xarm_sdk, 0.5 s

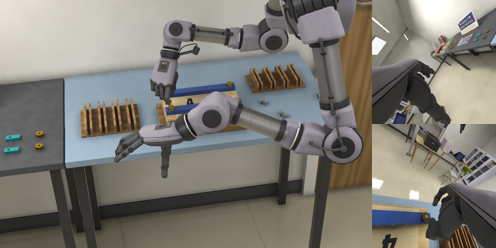R 395 -203 131, 0 0 -100, 32 95 0, 17, tips 15 24 108, 23 69 110, 5 43 74, -11 40 66, -27 38 59. L 432 342 310, 41 23 -89, -91 21 -36, 96, tips 15 12 123, 26 -105 124, 5 -106 125, -16 -106 122, -40 -102 103. Base. Camera 282 1489 1264, 3 -81 -59, -100 -1 -3
right.set_servo_cartesian([394.5, -202.8, 130.7, -179.9, 0.1, 161.3])
right.set_gripper_position(151)
right.move_thumb(15.3, 24.0, 108.5)
right.move_index(22.9, 68.8, 109.6)
right.move_middle(5.0, 43.3, 74.0)
right.move_ring(-11.3, 39.9, 65.9)
right.move_little(-27.0, 37.5, 59.2)
left.set_servo_cartesian([432.2, 342.1, 309.7, -157.8, 16.9, -96.4])
left.set_gripper_position(850)
left.move_thumb(15.0, 12.0, 123.1)
left.move_index(25.9, -105.4, 124.4)
left.move_middle(5.0, -106.2, 125.3)
left.move_ring(-16.1, -106.3, 121.7)
left.move_little(-39.7, -102.0, 103.2)
base.move(0.0, 0.0, 0.0)

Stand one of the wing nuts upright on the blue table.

right.set_servo_cartesian([394.8, -202.9, 130.6, -179.9, 0.1, 161.3])
right.set_gripper_position(155)
right.move_thumb(15.4, 23.7, 108.5)
right.move_index(22.4, 68.9, 109.6)
right.move_middle(5.0, 43.3, 74.1)
right.move_ring(-11.5, 39.9, 66.0)
right.move_little(-27.3, 37.3, 58.5)
base.move(-31.5, 31.3, -5.1)
